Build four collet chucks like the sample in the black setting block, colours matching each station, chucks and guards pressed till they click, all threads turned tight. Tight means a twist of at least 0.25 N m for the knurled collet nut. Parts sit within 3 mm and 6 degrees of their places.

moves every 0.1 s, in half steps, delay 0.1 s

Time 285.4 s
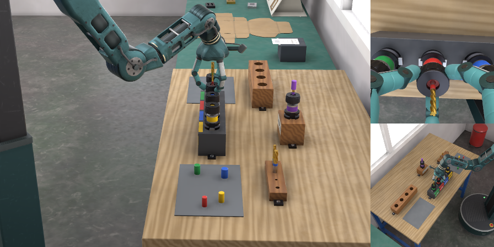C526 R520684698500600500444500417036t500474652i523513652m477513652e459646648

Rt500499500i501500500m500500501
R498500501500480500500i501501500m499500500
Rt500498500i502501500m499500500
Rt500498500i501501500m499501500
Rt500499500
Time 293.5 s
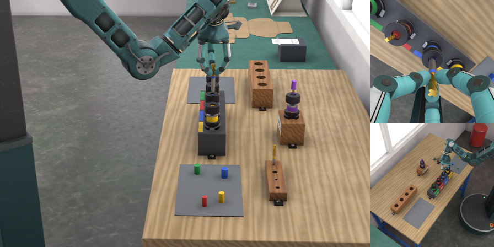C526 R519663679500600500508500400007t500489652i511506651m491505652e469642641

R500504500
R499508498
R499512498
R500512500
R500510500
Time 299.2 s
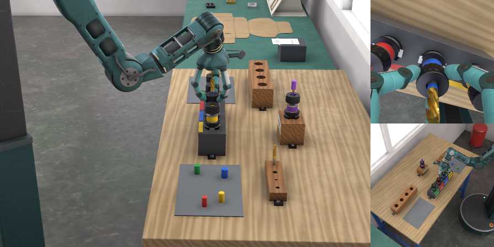C526 R519684679499600500470499405037t500474652i523513652m477513652e458650638

R500498500500564500500t500520491i476486487m524486487
R500498500500564500500
R500498500500552500500t500512496i486492494m514492494
R500496500500528500500t500501500i499499500m502499500
R500500500500498500500t500499500i501501500m499500500
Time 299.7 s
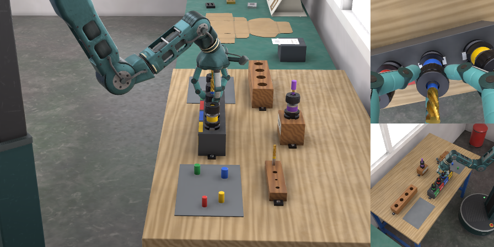C526 R519684678500600500424500434037t500474652i523513652m477514652e452652639

Rt500499500i502501500
Rt500498499m499500499
Ri502501499
Ri501501500
hold
Rt500496501i503502501m496502500
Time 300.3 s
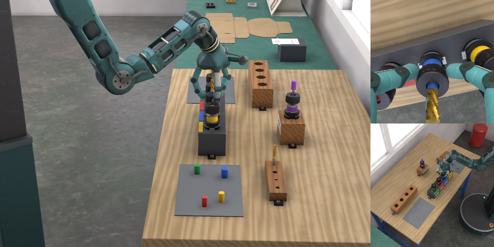C526 R520684678500600500425500434043t500470652i526515652m474515652e453652639

Rm495503500
Rm496502500
Rt500498500i502501500
hold
R500498500
R500482500
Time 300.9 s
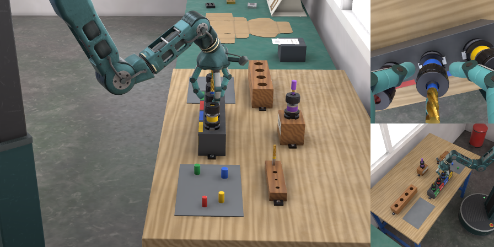C526 R519684678500600500425500434052t500466652i529517652m470517652e453652639

R499464498t500501500i499500500
R500452488i499499500m501500500
R502448471t500508498i490494497m510494498
R506462444t500502500i498499500m502499500
R507484418t500505499i494496499m506497499
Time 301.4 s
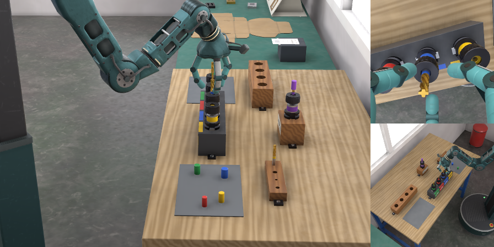C526 R520673674500600500425500434043t500470651i525514651m474515651e455650639

R509504401t500497501i503502501m497501501
R514520397t500498501i503502501m498501501
R527528400
R543532408
R559532417
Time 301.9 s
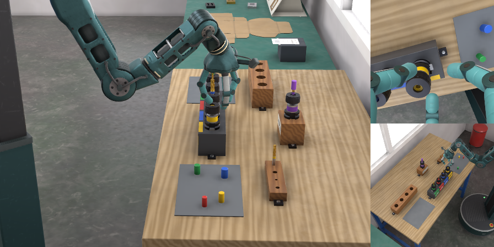C526 R525676648500600501425500434046t500468653i527516652m473516652e455652629

R570532425497498499500
R579530431
R582530437
R584528445
R581524453
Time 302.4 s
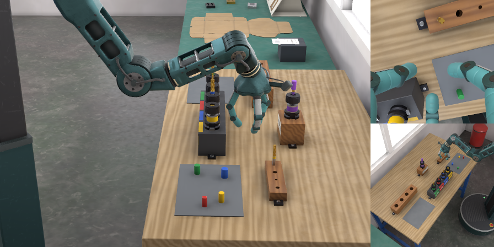C526 R545685629499600500426499433047t500468653i527516652m473516652e467646621

R568518465
R548514476
R527508487
R510502497
hold
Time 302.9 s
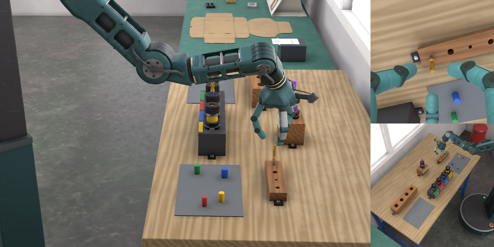C526 R559689621499600500426499433047t500468653i527516652m473516652e480635617

hold
R500504500t500502500i499500500
R500510500t500507500i494497500m505497500
R500514500t500512500i490494500m510494500
R500516500t500511500i490494500m510494500
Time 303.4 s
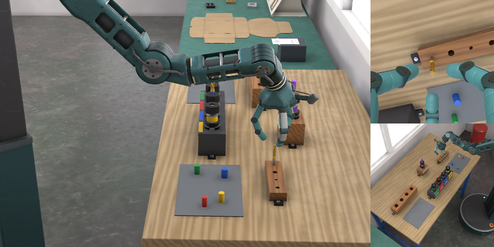C526 R559691621500600500425500433040t500473653i525514652m475514652e480635617

R500518500t500506500i495497500m504498500
R501516502t500503500i496498500m504498500
R498516501t500504498i495497498m505497498
R500516500t500501500i498499500m502499500
R500520500m501499500
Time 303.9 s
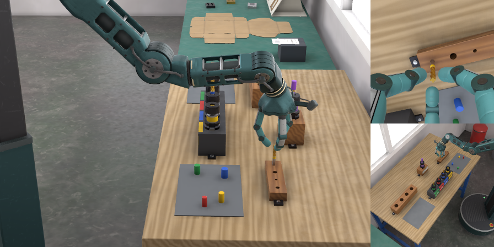C526 R559695622500600500425500433018t500483652i515509652m485509652e480635617

R500518500t500501501i499500501m501500501
R500516500t500505500i496498500m503498500
R500514500m504498500
R500510500t500505500i495497500m504498500
R500504500502498499500t500505500i496498500m504498500
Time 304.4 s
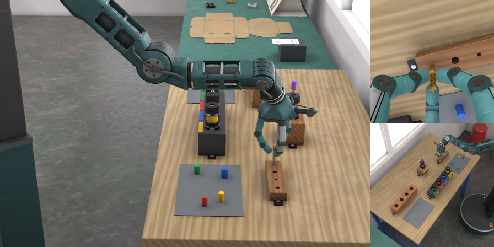C526 R559700621500600499425500433011t500487652i512507652m487507652e481635617

Rt500505500i496498500m504498500
R500500500500500500500t500505500i495497500m504497500
Rt500503498i496497497m504498497
Rt500507495i490494493m510494493
Rt500512492i484491488m516491489
Rm516491490
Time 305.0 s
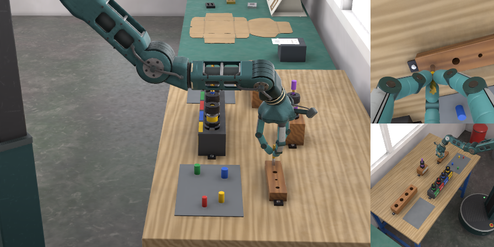C526 R559700622500600500426500433004t500491652i509505652m490506652e481635617

R500496500
R500478500i485492491
R498458501
R495438503500494500500
R488428511500488500500
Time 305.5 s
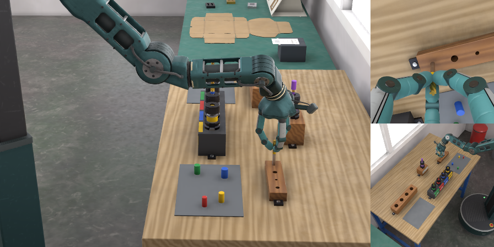C526 R559696622500600500426500433003t500492652i508505652m490506652e480636617

R472428527500482500500
R450432546501476502500
R435440561499472503500
R428450567499472503500
R425454571501472502500
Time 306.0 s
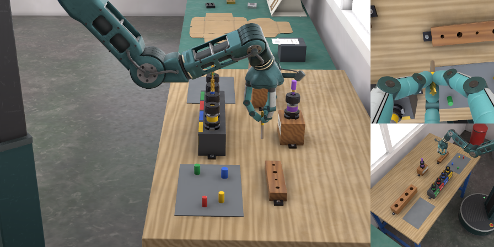C526 R549677630501600500439501420003t500492652i508505652m490506652e475640620

R427456570501472502500
R426456568499472503500
R426458568501472502500
R431464565501474502500
R439476559500478504500
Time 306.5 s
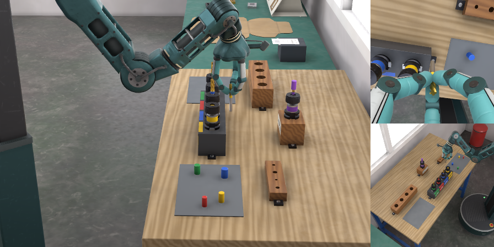C526 R529665649502600500462500407003t500492652i508505652m490506652e468645627

R457494542499482503500
R475510525501488502500
R488512511501494502500
hold
hold
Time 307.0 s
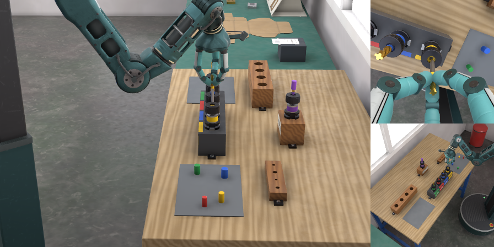C526 R518663658500600500476500403003t500492652i508505652m490506652e464647631

hold
R501502502
R502506504
R501510502
R500510500
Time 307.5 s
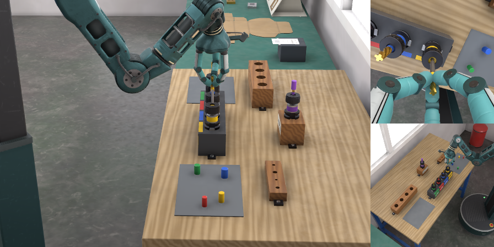C526 R519664659500600500476500403003t500492652i508505652m490506652e464648631

R500512500
R500512500
R500512500
R500510500
R500510500
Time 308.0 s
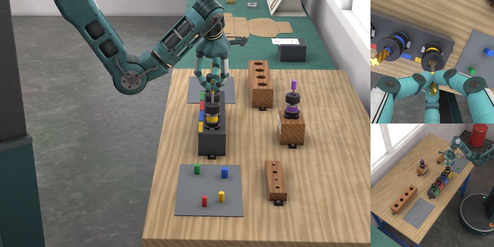C526 R519668659500600500476500403003t500492652i508505652m490506652e462648631

R500512500
R500512500i485493490m516491489
R500510500i485493490
R500510500i484493490
R500512500i485493491m516491490
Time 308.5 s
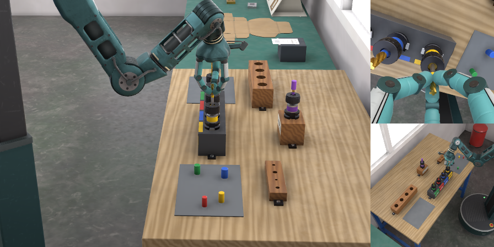C526 R519671659500600500476500403002t500492652i508505652m491505651e461649631

R500512500i485493491
R500510500i485493491
R500510500i484493491
R500512500i484493491
R500512500i484493490
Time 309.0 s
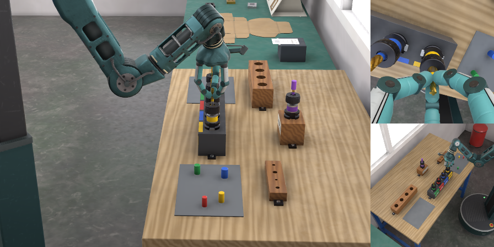C526 R519674659500600500476500403003t500492652i508505652m491505651e459650631

R498510501i484493490
R498508501i484493490
Ri484493490
Ri484493490
Ri484493491
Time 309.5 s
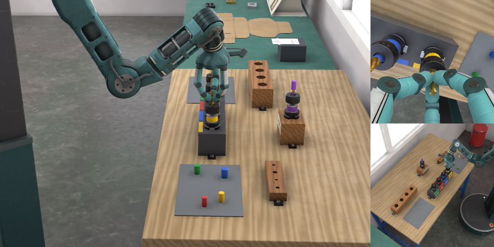C526 R519676659500600500476500403002t500492652i508505652m491505652e458651630

Ri484493491
R500502500500496500500t500506497i491496495m509495495
R500502500500486500500t500501500i499500500m501499500
R500502500501480502500t500499500i501500500m499500500
R502502499501478502500t500498500i501501500m499501500
R502502499500478500500t500498499i501501499m498501499
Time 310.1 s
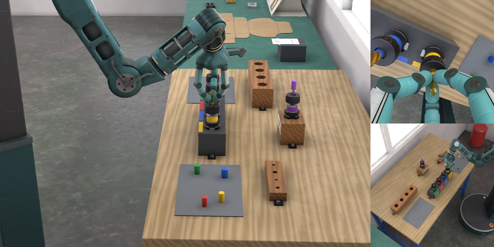C526 R518676659500600500486500401006t500491652i510506652m489506652e459650630

R500504500500478500500t500497499i502501499
R500506500500480500500t500491500i507504500m493504500
R500506500500480500500t500486501i512507501m488507501
R500504500500478500500t500482501i515509501m485509501
R499504498500478500500t500486501i513507501m488507501
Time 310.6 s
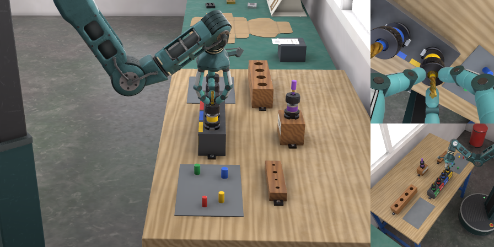C526 R518677659500600500506500400027t500478652i518510652m481511652e461649630

R500506500500482500500
R500506500500490500500
R500510500500492500500
R499518498500490500500t500499500
R500522500500490500500
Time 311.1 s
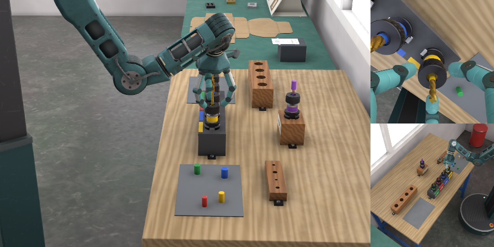C526 R518679659500600500520500402049t500467653i528516653m471517653e463648630

R500520500500492500500
R500512500t500506500i495497500m505497500
R500506500
R500502500t500506500i495497500m505497500
Rt500503499i496498499m503498499
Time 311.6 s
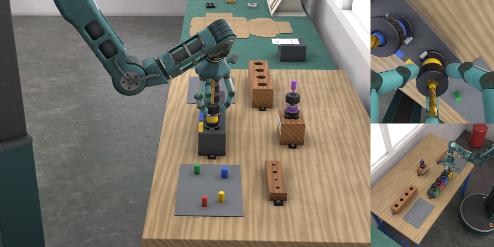C526 R518683659500600500524500403041t500472653i525514653m475515653e462649630

Rt500510496i488493494m512493495
Rt500516493i479488489m520488490
Rt500517493i478488489m521488490
R500500500500512500500t500517493i478487489m521488489
R500498500500540500500t500518492i477487488m522487488
R500498500500562500500
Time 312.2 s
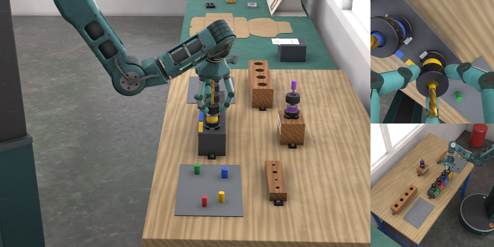C526 R518683659500600500521500402037t500474652i523513652m477513652e461649630

R500500500500568500500m521488489
R500498500499570498500
R500498500499570498500m522487488
R500498500502568499500
R500498500502568499500
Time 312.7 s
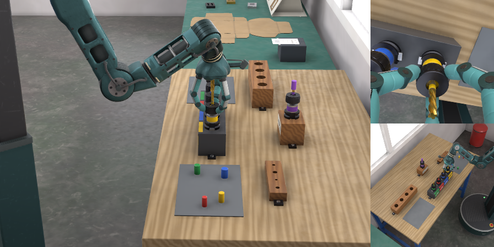C526 R518683659500600500460500408037t500474652i523513652m477513652e453653630

R498498501499570498500
R498498501499572498500
R499498503500558500500t500511496i487493494m513492494
R500500500500472500500t500501500i499499500m502499500
Rt500498500i501500500m499500500
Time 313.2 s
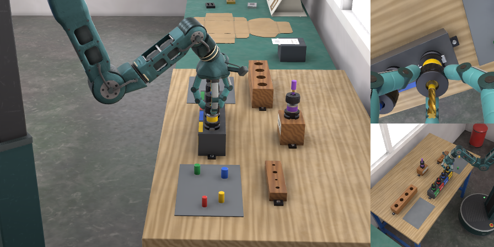C526 R519683659500600500415500447037t500474652i523513652m476514652e447655631

Rt500498500
Rt500498500i501501500m499500500
Rt500498500i502501500
Rt500496500i504502500m497502500
Rt500496500i504503500m496502500
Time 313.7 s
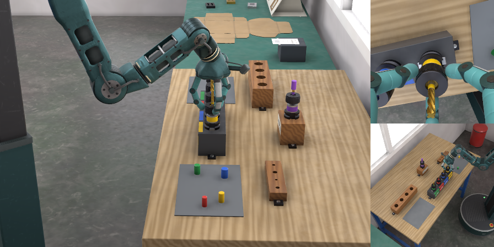C526 R518683658500600500428500430043t500470652i525515652m474515653e448654630

R500500500498500501500
Rt500498500i502501500
hold
hold
R500488500
R500472500
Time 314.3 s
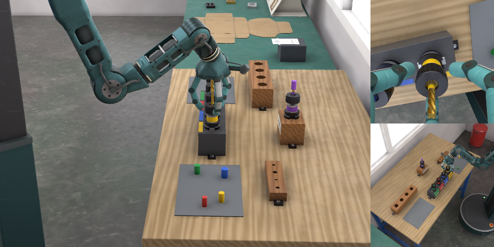C526 R518683658500600500428500430052t500466652i529517652m470517653e449654630

R502462495t500502499i498499499m503498499
R503464485t500508498i490494497m511494497
R505478468t500502500i498499500m503498500
R507498450t500508498i490494497m510494497
R506520433t500497501i504502501m496502501
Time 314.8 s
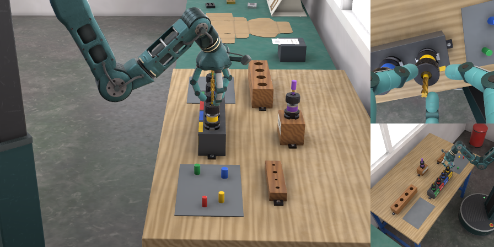C526 R519676655500600500428500430039t500471651i524514651m477513651e452653630

R502538421t500497501i504502501
R491546418
R477548421i503502501m497502501
R459550426
R448552435500500500500
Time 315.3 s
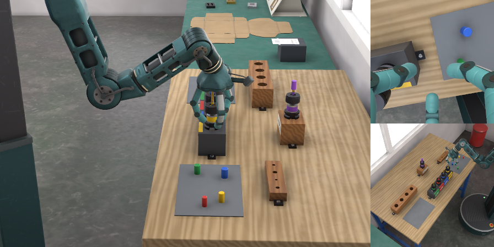C526 R518685634500600500428500430046t500468652i527515652m473515652e446656623

R449556448
R461562462
R476558477
R489548488
R495532496
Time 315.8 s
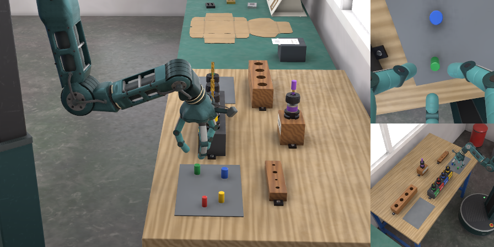C526 R507700622500600500428500430047t500468652i527516652m473516652e431658621

hold
R500502500
hold
hold
R502506499t500505500i496498500m504498500
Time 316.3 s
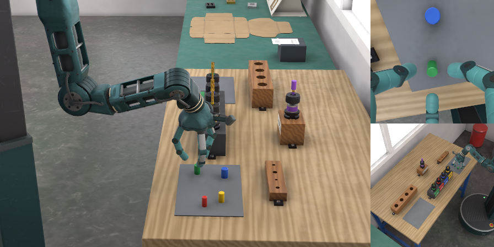C526 R506705621500600500428500430047t500468652i527516652m473516652e430659621

R502512499t500510500i492495500
R502512499t500504500i496498500m504498500
R500512500t500504500i496498500m504498500
R500512500t500502500i497498500m504498500
R500512500t500503499i496498499m503498499
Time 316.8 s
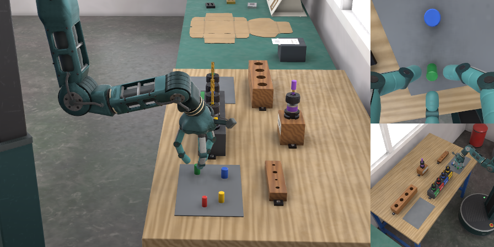C526 R507707621500600500428500430035t500475652i522513652m477513652e430659621

R500512500t500511495i486492493m514492493
R500510500t500503500i497498500m503498500
R500510500t500501502i499500502m501499502
R500512500t500499503i506504504m495503504
Rt500503501m496502501
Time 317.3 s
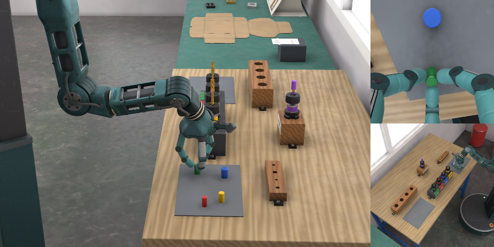C526 R507710621500600500428500430020t500481651i515509651m484509651e430659621

R501504502t500505500
Rt500505500
Rt500505500
Rt500505500
Rt500505500
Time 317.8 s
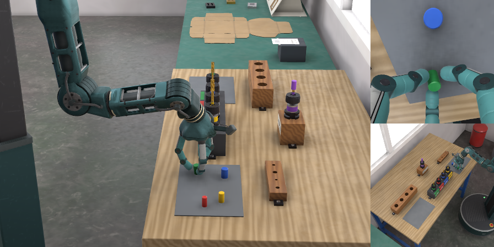C526 R507712621500600500428500430022t500487653i519511653m481511652e430659621

Rt500505500
Rt500503500
Rt500512493i483490491m516491492
Rt500508494i486492493m513492494
Rt500502498i494496497m506497498
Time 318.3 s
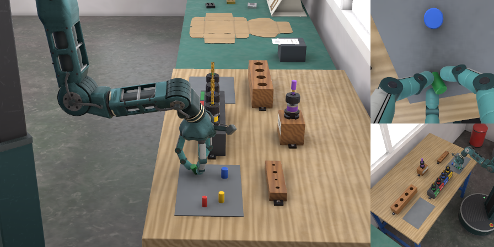C526 R507711621500600500428500430012t500495651i515509651m483510651e430659621

Ri497498499
Rt500500501i496498499m504498499
Rt500502500i495497498m505497498
Rt500503499i493496497m506497497
Rt500503498i492496496m507496496
